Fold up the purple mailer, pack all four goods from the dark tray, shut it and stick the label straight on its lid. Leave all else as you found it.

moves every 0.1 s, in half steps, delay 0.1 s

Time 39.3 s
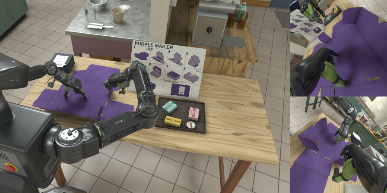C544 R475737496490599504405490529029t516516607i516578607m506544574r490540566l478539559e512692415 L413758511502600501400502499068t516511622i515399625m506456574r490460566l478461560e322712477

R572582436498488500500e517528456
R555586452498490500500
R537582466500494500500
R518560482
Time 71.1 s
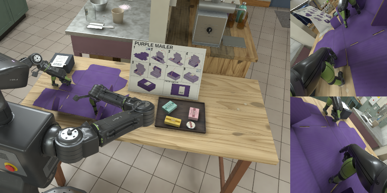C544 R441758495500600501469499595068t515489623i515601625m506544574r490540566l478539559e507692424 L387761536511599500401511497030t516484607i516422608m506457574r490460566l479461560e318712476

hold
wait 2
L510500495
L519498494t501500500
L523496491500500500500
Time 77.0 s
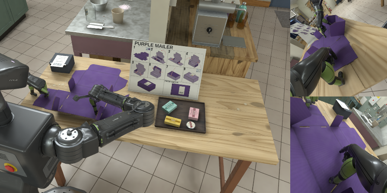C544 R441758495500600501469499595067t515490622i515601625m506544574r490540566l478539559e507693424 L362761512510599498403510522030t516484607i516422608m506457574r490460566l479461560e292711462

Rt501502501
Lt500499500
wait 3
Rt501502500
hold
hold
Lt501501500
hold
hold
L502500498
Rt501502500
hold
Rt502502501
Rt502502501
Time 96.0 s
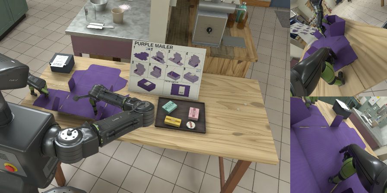C544 R441757495500600501469499595066t517490622i515600625m506544574r490540566l478539559e507693424 L362761512510599498403510522030t516484607i516422608m506457574r490460566l479461560e292711462

L518496496
L517496494
L515498494
L512498497
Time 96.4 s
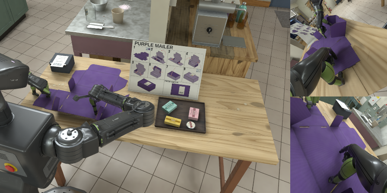C544 R441757495500600501469499595066t517490622i515600625m506544574r490540566l478539559e507693424 L366761511510599498403510522030t516484607i516422608m506457574r490460566l479461560e293711463

L508498497
hold
Lt500498499
hold
Lt500497499
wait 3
Lt499497499
hold
hold
Lt499497498
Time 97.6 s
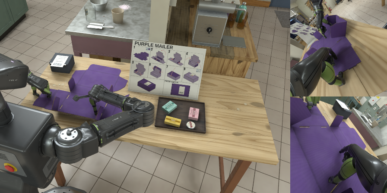C544 R442757495500600501469499595066t517490622i515599625m506544574r490540566l478539559e507693424 L366761512510600498403510522029t516484607i516422608m506456574r490460566l479461560e293711463

hold
Ri502492502
Lt499497498
hold
hold
hold
hold
Lt498498498
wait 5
L508492497
L508490497
L510488497
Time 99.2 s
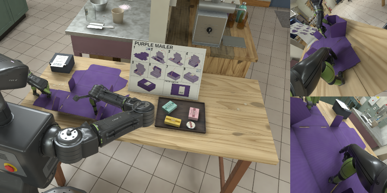C544 R442757495500600501469499595066t517490622i515599625m506544574r490540566l478539559e507693424 L366761511510599498403510522029t516484607i516422608m506456574r490460566l479461560e293711463

L510486497
L510478497
L510474497
L510482497
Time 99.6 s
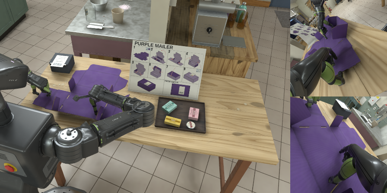C544 R442757495500600501470499595066t517490622i515599625m506544574r490540566l478539559e507693424 L366757511510599498403510522029t516483607i516422608m506457574r490460566l479461560e293710463

L508492497t499499499
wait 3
Rt502501501
hold
Rt502501500
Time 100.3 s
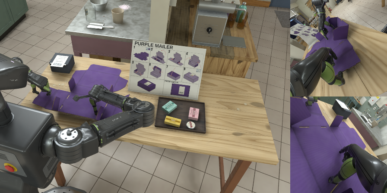C544 R442757495500600501470499595066t517490623i515599626m506544574r490540566l478539559e507693424 L366757511510599498403510522029t516484607i516422608m506456574r490460566l479461560e293710463

hold
hold
Rt503501501
Rt502502501
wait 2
Rt501501500i503493502
Rt501502500
Lt500499499
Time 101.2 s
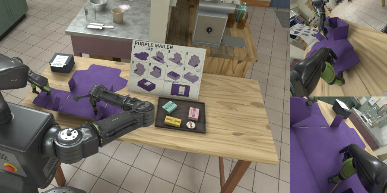C544 R442757495500600501470499595065t518491623i516599626m506544574r490540566l478539559e507693424 L366757511510599498403510522030t516484607i516422608m506457574r490460566l479461560e293710463

Rt501501500
hold
Ri502494501
hold
Ri502495501
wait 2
Ri502494501 L508490497t499499499
L508484497
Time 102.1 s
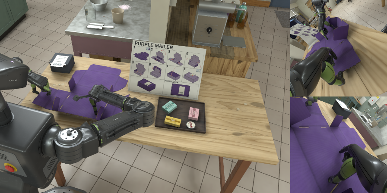C544 R442757495500600501470499595066t518490622i516599625m506544574r490540566l478539559e507693424 L366756511510599498403510522030t516484607i516422608m506457574r490460566l479461560e293710463

L510480495
Ri502493502 L510480495
Ri502492502 L510480497
L510482497
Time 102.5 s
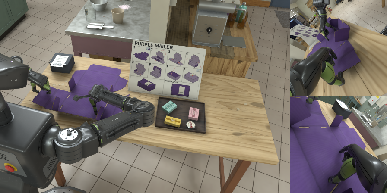C544 R442757495500600501470499595066t518490622i516599625m506544574r490540566l478539559e507693424 L367753511510599498403510522030t516484607i516422608m506457574r490460566l479461560e293709464

L512482497
L512482497
L512482497
L512482497
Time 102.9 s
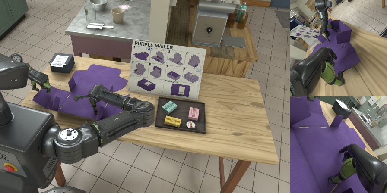C544 R442757495500600501470499595066t518490622i516599625m506544574r490540566l478539559e507693424 L368750511510599498403510522030t516484607i516422608m506457574r490460566l479461560e293708464

L512482497
L512482497
hold
hold
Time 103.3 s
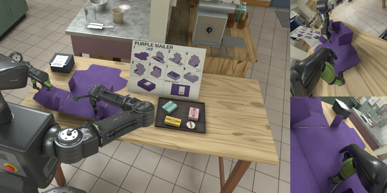C544 R442757495500600501470499595066t518490622i516599625m506544574r490540566l478539559e507693424 L370746511510599498403510522029t516483607i516422608m506457574r490460566l479461560e294707465

Ri501492502 Lt500501500
L500498498
hold
Lt501501500
L500498498
hold
Ri502493501 L500498498
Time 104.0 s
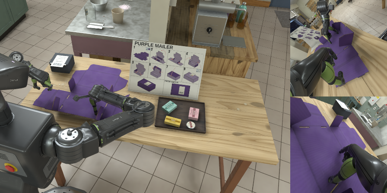C544 R442757495500600501469499595065t518490622i515599626m506544574r490540566l478539559e507693424 L370746510510599498403510522029t516484607i516422608m506457574r490460566l479461560e293707465

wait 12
Rt500501500
hold
hold
hold
hold
hold
L484512502
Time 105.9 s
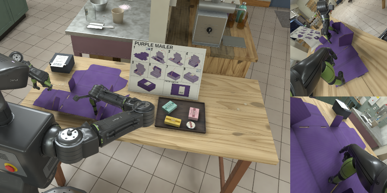C544 R442757495500600501470499595066t517490622i515599625m506544574r490540566l478539559e507693424 L370746510510599498403510522029t516484607i516422608m506457574r490460566l479461560e293707465

L470528505
L463550508e489506487
L466564506
L480556502
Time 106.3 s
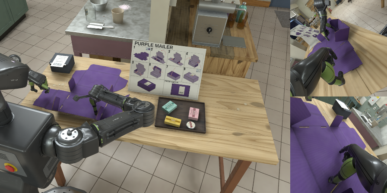C544 R442757495500600501470499595066t517490622i515599625m506544574r490540566l478539559e507693424 L363757512510599498403510522029t516484607i516422608m506457574r490460566l479461560e291709462

L494536501
L502516500
hold
hold
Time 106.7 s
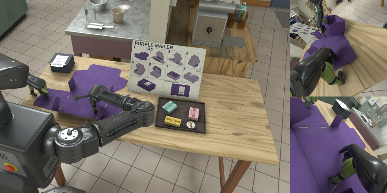C544 R442757495500600501470499595066t517490622i515599625m506544574r490540566l478539559e507693424 L362762512510599498403510522029t516484607i516422608m506457574r490460566l479461560e292711462

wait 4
Lt499501500
hold
hold
hold
Rt500502500
hold
L502500498
L510498497
L518496496
L520496496
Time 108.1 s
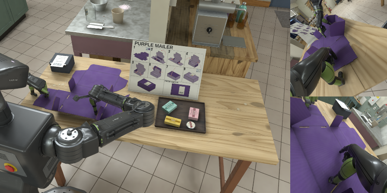C544 R442757495500600501470499595066t517490622i515599625m506544574r490540566l478539559e507693424 L363761512510599498403510522030t515484607i516422608m506457574r490460566l479461560e292711462

L515496494
Rt499502501 L512498495t501500500
L508496497
L506490497
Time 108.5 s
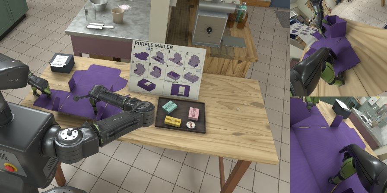C544 R442757495500600501470499595066t517490622i515599625m506544574r490540566l478539559e507693424 L366761511510599498403510522031t516485607i516422608m506457574r490460566l479461560e293712463

Ri502492502 L506482497t500499500
L506476495t500498499
L506474495
L506482497
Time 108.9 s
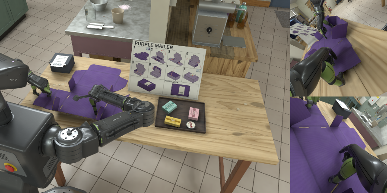C544 R442757495500600501470499595065t517490623i515599625m506544574r490540566l478539559e507693424 L366758511510599498403510522031t516485608i516422608m506457574r490460566l479461560e293710463

hold
Lt500498499
Lt500497499
hold
Lt500497498
hold
L506496497
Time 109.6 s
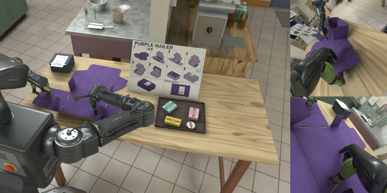C544 R441757495500600501470499595065t517490623i515599625m506544574r490540566l478539559e507693424 L366757511510599498403510522030t516484607i516422608m506457574r490460566l479461560e293710463

Lt499498498
hold
hold
hold
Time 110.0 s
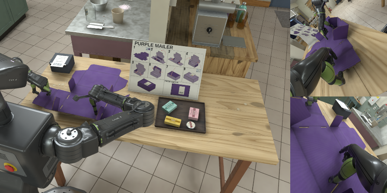C544 R442757495500600501470499595065t517490623i515599625m506544574r490540566l478539559e507693424 L366757511510599498403510522029t516484607i516422608m506457574r490460566l479461560e293710463

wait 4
L508490497t498498499
L510484497
L510486497
Ri503492502
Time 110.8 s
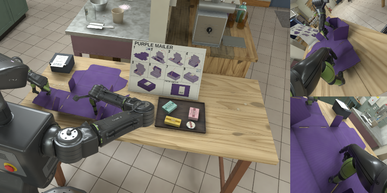C544 R442757495500600501470499595065t517491623i515599625m506544574r490540566l478539559e507693424 L367755511510599498403510522029t516484607i516422608m506457574r490460566l479461560e293710463

Rt500501500
hold
hold
Lt498499499
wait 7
Lt499498498
hold
hold
Ri502493502 L506496497
L508490497
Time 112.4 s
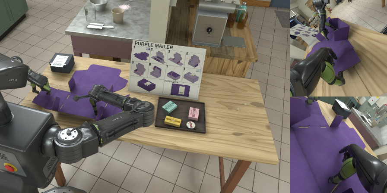C544 R442757495500600502470498595066t517490622i516599626m506544574r490540566l478539559e507693424 L367755511510599498403510522030t516484607i516422608m506457574r490460566l479461560e293709463

Rt500502500 L510484497
hold
Ri502494501
hold
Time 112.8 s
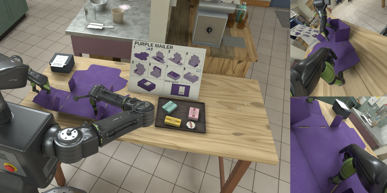C544 R442757495500600501470499595065t517490622i515599626m506544574r490540566l478539559e507693424 L367753511510599498403510522029t516484607i516422608m506457574r490460566l479461560e293709463

Ri502494501
Ri502494501
Rt501501500
hold
Ri502493502
hold
Ri503492502 Lt498499499
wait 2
Ri502493502
hold
Lt499499499
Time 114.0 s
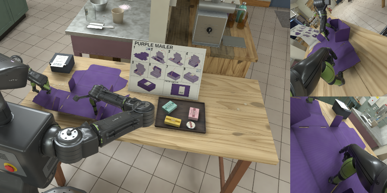C544 R442757495500600502470498595066t517490622i516599626m506544574r490540566l478539559e507693424 L367753511510599498403510522030t516484607i516422608m506457574r490460566l479461560e293709463

hold
hold
Ri502494501 L508490497
Ri502495501 L510486497
L508488497
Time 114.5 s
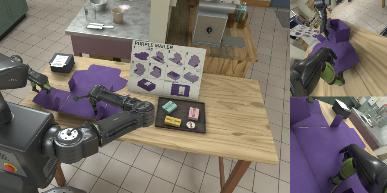C544 R442757495500600502470498595065t517490622i515599626m506544574r490540566l478539559e507693424 L367752511510599498403510522030t516484607i516422608m506457574r490460566l479461560e293709464

hold
Ri502495501
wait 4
Ri502494502
hold
Ri502493502 Lt500499499
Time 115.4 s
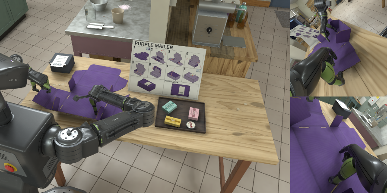C544 R442757495500600502470499595065t517490622i515599626m506544574r490540566l478539559e507693424 L368752511510599498403510522030t516484607i516422608m506457574r490460566l479461560e293709464

Rt500501501i502494501
hold
Ri502495501
L506496497
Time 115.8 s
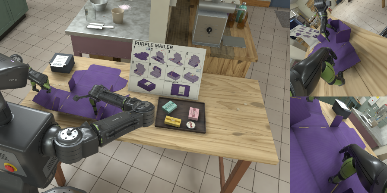C544 R442757495500600501470499595065t517491623i515599625m506544574r490540566l478539559e507693424 L368751511510599498403510522030t516484607i516422608m506457574r490460566l479461560e293709464

hold
Rt500501500
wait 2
Ri502494501 L508494497
L510488497
L510486497
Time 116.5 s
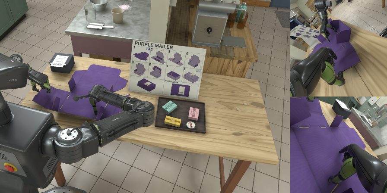C544 R442757495500600501470499595065t517491623i515599625m506544574r490540566l478539559e507693424 L368750511510599498403510522030t516484607i516422608m506457574r490460566l479461560e293708464

Rt501501500i502493502
hold
hold
Lt499498499
hold
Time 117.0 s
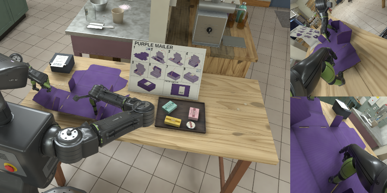C544 R442757495500600501470499595065t517491622i515599626m506544574r490540566l478539559e507693424 L368750511510599498403510522030t516484607i516422608m506457574r490460566l479461560e293708464

hold
hold
Lt498499499
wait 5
Rt501501500
hold
hold
hold
L508492497
L510488497
L510490497
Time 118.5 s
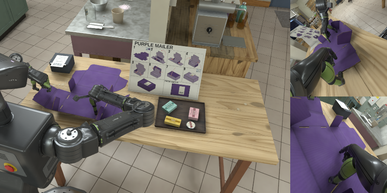C544 R442757495500600502470498595065t517490622i515599626m506544574r490540566l478539559e507693424 L369749510510599498403510522030t516484607i516422608m506457574r490460566l479461560e293708464

Rt502501501
hold
hold
Lt500498500
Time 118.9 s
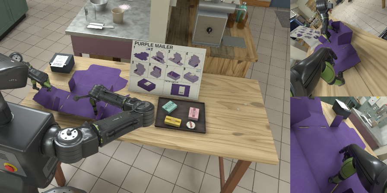C544 R442757495500600501470499595065t517491623i515598626m506544574r490540566l478539559e507693424 L369748510510599498403510522030t516484607i516422608m506457574r490460566l479461560e293708464

Rt501501500
hold
Rt501501500
Rt502501500i503494501 Lt499498499
hold
hold
hold
Rt501501500i502493502
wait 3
Lt500498498
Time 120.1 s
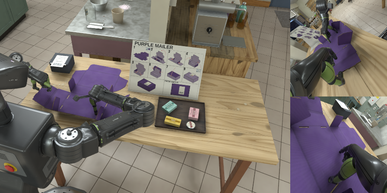C544 R442757495500600502470499595065t517490622i516599626m506544574r490540566l478539559e507693424 L369748510510599498403510522030t516484607i516422608m506457574r490460566l479461560e293708464

L506496497
L508490497
L510488495t499499499
L510490495
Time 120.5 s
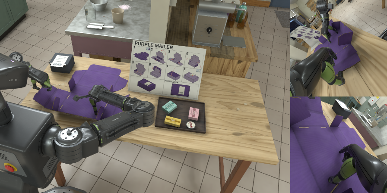C544 R442757495500600502470498595065t517490622i516599626m506544574r490540566l478539559e507693424 L370747510510599498403510522029t516483606i516422608m506457574r490460566l479461560e293707465

hold
L506498497
Ri501493501
hold
Lt500500499
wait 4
Lt499501500
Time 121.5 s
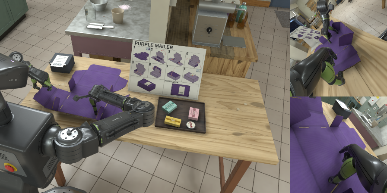C544 R442757495500600501469499595065t517490622i515599625m506544574r490540566l478539559e507693424 L370747510510599498403510522029t516483607i516422608m506457574r490460566l479461560e293707465

hold
hold
hold
Lt501500500
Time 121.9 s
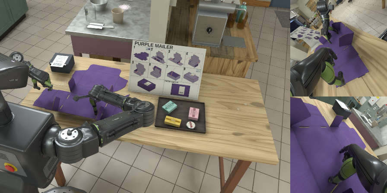C544 R442757495500600501469499595065t517490622i515599625m506544574r490540566l478539559e507693424 L370747510510599498403510522030t516484607i516422608m506457574r490460566l479461560e294707465

hold
hold
hold
hold
Ri502493502
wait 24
L484512502
L468528505e485500490
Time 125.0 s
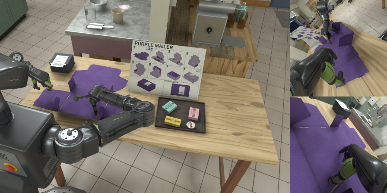C544 R442757495500600501470499595065t518491622i516599626m506544574r490540566l478539559e507693424 L369748510510599498403510522030t516484607i516422608m506457574r490460566l479461560e293708464

L460550506e487506487
L464562506e493514487
L478556504
L494538501
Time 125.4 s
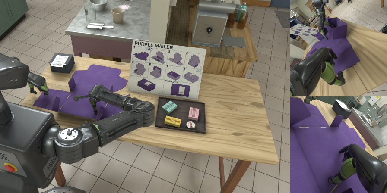C544 R442757495500600501470499595065t518491622i516599626m506544574r490540566l478539559e507693424 L362759512510599497403511522030t516484607i516422608m506457574r490460566l479461560e291710462

L502518498
Ri501494501 L502504498
Rt500501500
hold
hold
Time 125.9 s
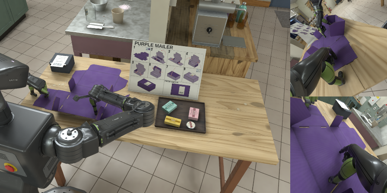C544 R442757495500600501470499595065t517491622i515599626m506544574r490540566l478539559e507693424 L362762512510599498403510522030t516484607i516422608m506457574r490460566l479461560e291711462

Ri502493502
hold
Ri502492502 Lt499501500
hold
hold
Ri502493501
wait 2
L502500500
L510498499
L518496498
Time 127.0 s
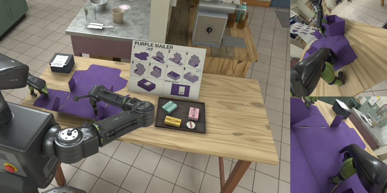C544 R442757495500600501470499595065t517491622i515599625m506544574r490540566l478539559e507693424 L362761512510599498403510522030t516484607i516422608m506457574r490460566l479461560e292711462

L520496496
L515496494
L512498495t501500500
L508496497500500498500
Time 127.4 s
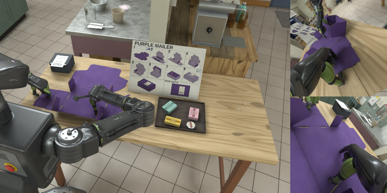C544 R442757495500600501470499595065t517490622i515599625m506544574r490540566l478539559e507693424 L366761511510599498403510522030t515484607i516422608m506457574r490460566l479461560e293711463

L504488498497500488500
L502478498493500477500t500499500
L500470498493500469500t500498499
L500466498492500465500
